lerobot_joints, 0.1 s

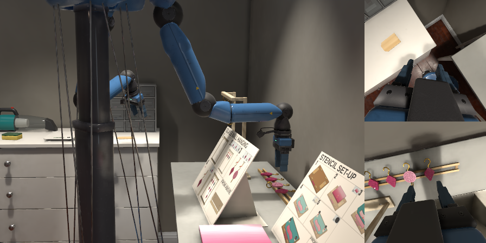R joints 42 17 75 -1 -91 1, 418 -526 119, -1 -1 -100, -68 -73 1, 58. L joints 15 -26 138 0 -84 -12, 357 290 254, 45 12 -88, 7 -99 -10, 61. Torso joints 825. Base. Camera -955 -1289 554, 71 68 -16, 69 -72 1
{"right_j1.pos": 42.1, "right_j2.pos": 16.6, "right_j3.pos": 74.7, "right_j4.pos": -0.8, "right_j5.pos": -91.0, "right_j6.pos": 1.1, "right_grip.pos": 61, "left_j1.pos": 15.0, "left_j2.pos": -26.1, "left_j3.pos": 138.0, "left_j4.pos": 0.0, "left_j5.pos": -84.0, "left_j6.pos": -12.0, "left_grip.pos": 64, "t1.pos": 825.0, "forward.pos": 0.0, "left.pos": 0.0, "turn_left.pos": 0.0}

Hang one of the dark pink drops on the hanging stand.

{"right_j1.pos": 43.8, "right_j2.pos": 21.6, "right_j3.pos": 61.0, "right_j4.pos": -0.4, "right_j5.pos": -85.7, "right_j6.pos": -0.6, "right_grip.pos": 61, "left_j1.pos": 15.1, "left_j2.pos": -26.1, "left_j3.pos": 138.0, "left_j4.pos": 0.0, "left_j5.pos": -84.0, "left_j6.pos": -12.1, "left_grip.pos": 64, "t1.pos": 825.0, "forward.pos": 0.0, "left.pos": 0.1, "turn_left.pos": 0.0}
